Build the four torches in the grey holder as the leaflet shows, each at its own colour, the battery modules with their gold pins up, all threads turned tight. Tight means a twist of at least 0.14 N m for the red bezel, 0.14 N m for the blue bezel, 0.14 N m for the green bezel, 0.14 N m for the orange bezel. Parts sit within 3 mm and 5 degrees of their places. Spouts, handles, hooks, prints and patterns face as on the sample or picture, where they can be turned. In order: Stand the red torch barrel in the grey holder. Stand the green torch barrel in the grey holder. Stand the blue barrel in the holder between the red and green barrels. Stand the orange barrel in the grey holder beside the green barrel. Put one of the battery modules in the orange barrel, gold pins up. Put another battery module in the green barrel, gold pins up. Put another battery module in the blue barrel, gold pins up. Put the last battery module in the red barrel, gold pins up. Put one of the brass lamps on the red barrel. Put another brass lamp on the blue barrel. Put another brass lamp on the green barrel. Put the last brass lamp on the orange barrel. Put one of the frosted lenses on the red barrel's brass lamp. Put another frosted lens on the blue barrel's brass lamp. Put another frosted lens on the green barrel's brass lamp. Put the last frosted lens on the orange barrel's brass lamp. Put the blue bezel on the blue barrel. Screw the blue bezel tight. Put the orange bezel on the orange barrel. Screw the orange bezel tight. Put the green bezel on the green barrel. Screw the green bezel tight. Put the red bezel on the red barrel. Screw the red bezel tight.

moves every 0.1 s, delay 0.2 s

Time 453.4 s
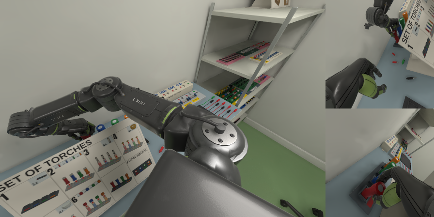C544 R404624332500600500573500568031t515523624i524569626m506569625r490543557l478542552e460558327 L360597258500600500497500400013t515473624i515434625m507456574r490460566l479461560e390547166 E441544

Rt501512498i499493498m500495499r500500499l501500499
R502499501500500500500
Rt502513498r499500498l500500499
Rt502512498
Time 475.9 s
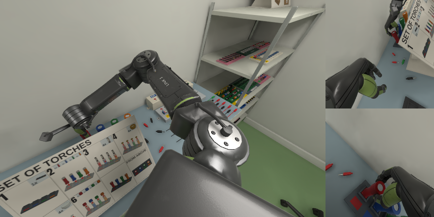C544 R404623333500600500428500569028t514525624i525569625m507568625r490540561l479539555e487546349 L360597258500600500497500400013t515473624i515434625m507456574r490460566l479461560e390547166 E441544

R501499500500529500500t507523493i498488497m499488496l500501498
R502499500501525500500t508520494i497490497m499490496
R502499499501519499500t509519495m499490497r500501499l500501499
R502499499500510500500
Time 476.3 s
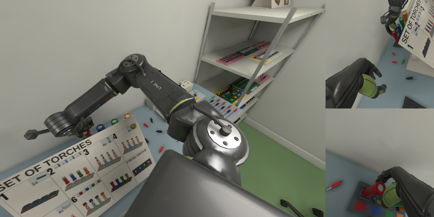C544 R404623333499600500466500594028t511525624i525568625m506569625r490540558l479540552e477548344 L360597258500600500497500400013t515473624i515434625m507456574r490460566l479461560e390547166 E441544

R501499500500503500500t509523493i498486496m500491497r499501499l500501499
Rt509526492i498484496m500490496r499501499
Rt509528491m500490496r500502499
Ri497483495
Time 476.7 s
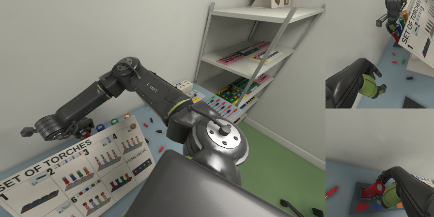C544 R405624333500600501483499598027t512525624i524569625m506566624r490541557l478541551e474549341 L360597258500600500497500400013t515473624i515434625m507456574r490460566l479461560e390547166 E441544

Rt509527491r500501500
R501499500500503500500t510526491i496484495
R501499500500506500500t510525492m500491497
R501499500500506500500t510524492i497485496
R501499500500504500500
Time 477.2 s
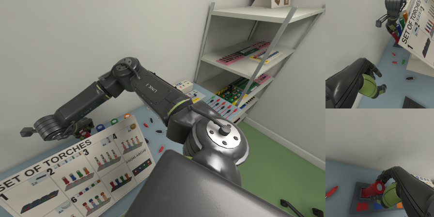C544 R404624333500600501484499599027t512526624i525569625m506566624r490543556l478542551e473549340 L360597258500600500497500400013t515473624i515434625m507456574r490460566l479461560e390547166 E441544

Rt511524492
Rt511524493m500492497
hold
Rt506512497i498493498m500496498
Rt500500499i499500500m499500500
Rt500498500i500502500m500502500
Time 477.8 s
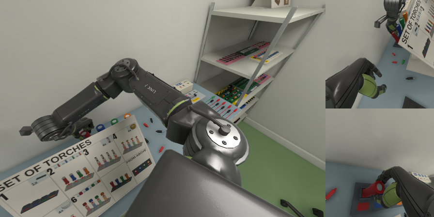C544 R404624333500600501489499599027t512526624i525569625m506566624r490543556l478542551e472549340 L360597258500600500497500400013t515473624i515434625m507456574r490460566l479461560e390547166 E441544

Rt501496500i500504500m500504500
Rt502490500i500510500m500511500r500499502l500499501
Rt503490501m500511501r500500504l501498505
R501493500t502494501i500504500r500499504l500499504
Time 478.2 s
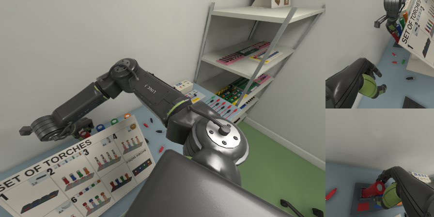C544 R404624333500600501490499599035t512522624i524573625m506570624r490543556l478542551e472549340 L360597258500600500497500400013t515473624i515434625m507456574r490460566l479461560e390547166 E441544

R501482500r500497504l501498504
R505467496r500498504l501499504
R512455489t501501500r500499505l501500504
R519449484i499500500
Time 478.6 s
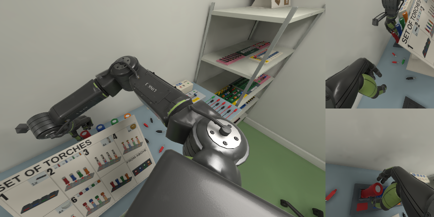C544 R404619332500600501490499599051t514514625i524579626m506579625r490540561l479539556e472547340 L360597258500600500497500400013t515473624i515434625m507456574r490460566l479461560e390547166 E441544

R522450480
R520458481r500500501l500500501
R515470486e506480498
R509482492e503483496
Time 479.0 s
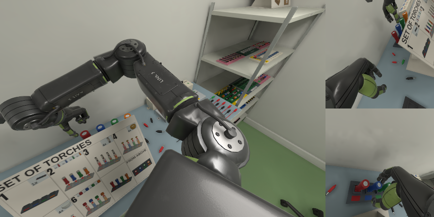C544 R412597325500600501490499599050t515514625i523579626m506580625r490540566l479539559e477536341 L360597258500600500497500400013t515473624i515434625m507456574r490460566l479461560e390547166 E441544

hold
hold
hold
R502499500
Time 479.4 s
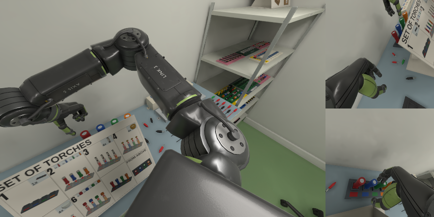C544 R415591322500600501490499599050t515514625i523579626m506580625r490540566l479539560e479529340 L360597258500600500497500400013t515473624i515434625m507456574r490460566l479461560e390547166 E441544

R500504502500504500500t500504500i500498500m500498500
R495513507500510501500t501515498i500493499m500493498r500500498l500500498e489506494
R488526513500519500500t500506499i500497499m500497499r500500499l500500499e481508488
R482538519500527500500t501516497i500491499m500491498r500500498l500500498e472518482
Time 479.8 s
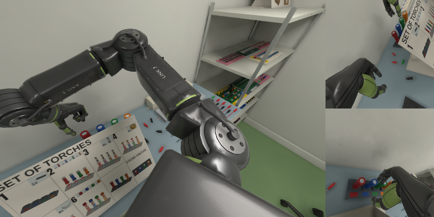C544 R414593322500600500494500600046t515517625i523578625m506578625r490540566l479539560e478530340 L360597258500600500497500400013t515473624i515434625m507456574r490460566l479461560e389547166 E441544

R481546520501530501500t500494501i500501501m500501501r500500501l500500501e469532481
R484550517501528501500
R491544512500520501500
R498532506500509501500
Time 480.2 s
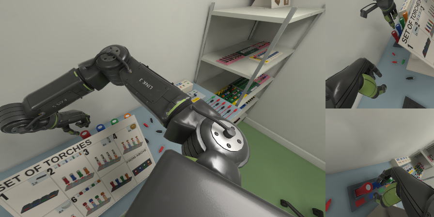C544 R406611330500600500534500594033t516525624i523573625m506573624r490540565l478539559e468538333 L360597258500600500497500400013t515473624i515434625m507456574r490460566l479461560e390547166 E441544

R501518502
R502507500
hold
R501499500500500500500
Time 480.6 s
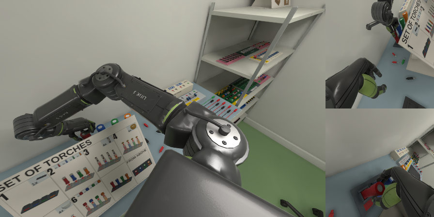C544 R404624332500600500546500589042t515518624i523575626m506575625r490540566l478539559e462549329 L360597258500600500497500400013t515473624i515434625m507456574r490460566l479461560e390546166 E441544

hold
hold
R502498500t500506500i500494500m500490500
hold
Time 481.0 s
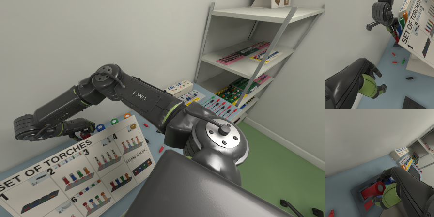C544 R404624332500600500546500589042t515518624i523575626m506576625r490540566l478539559e462549329 L360597258500600500497500400013t515473624i515434625m507456574r490460566l479461560e390547166 E441544

Rt500505500i500494500m500495500
Rt500501500i500498500
Rt501517496i499492498m500493497r500500499l501500499
R502499500500502500500t503532489i498485495m500485494r500500497l501500497
R502499500500507500500t503532489i498484495
